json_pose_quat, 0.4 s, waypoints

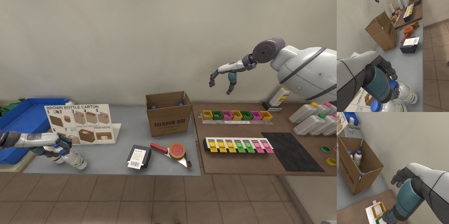R 692 -301 1163, 1 -1 -100, 77 63 0, 85, tips 21 5 153, 34 110 155, 9 111 155. L 391 554 970, 0 0 -100, -57 82 0, 25, tips 22 -34 153, 34 -78 155, 9 -79 155. Base. Head 0 46. Camera 134 0 1531, 70 0 -72, 0 -100 0
{"right": {"position": [0.692, -0.301, 1.163], "rotation": [0.006, 0.428, 0.904, -0.002], "gripper": 0.085, "thumb": [0.021, 0.005, 0.153], "index": [0.034, 0.110, 0.155], "middle": [0.009, 0.111, 0.155]}, "left": {"position": [0.391, 0.554, 0.970], "rotation": [0.001, -0.296, 0.955, -0.002], "gripper": 0.025, "thumb": [0.022, -0.034, 0.153], "index": [0.034, -0.078, 0.155], "middle": [0.009, -0.079, 0.155]}, "base": [0.000, 0.000, 0.000], "head": [0.001, 0.799]}

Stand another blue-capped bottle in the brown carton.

{"left": {"gripper": 0.007, "thumb": [0.022, -0.039, 0.152], "index": [0.033, -0.074, 0.154], "middle": [0.009, -0.074, 0.153]}, "head": [0.004, 0.800]}
